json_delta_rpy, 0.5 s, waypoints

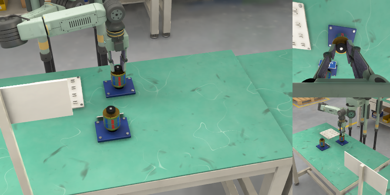R 510 156 118, 0 0 -100, -12 99 0, 30. Base. Camera 1780 -7 1088, -73 16 -67, 22 98 0

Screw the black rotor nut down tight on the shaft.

{"arm": {"position": {"x": -0.6, "y": 0.9, "z": -0.1}, "rotation": {"roll": 0.0, "pitch": -0.1, "yaw": -63.1}, "grip": 0.17}, "base": {"forward": -0.2, "left": 0.0, "turn_left": 0.0}}
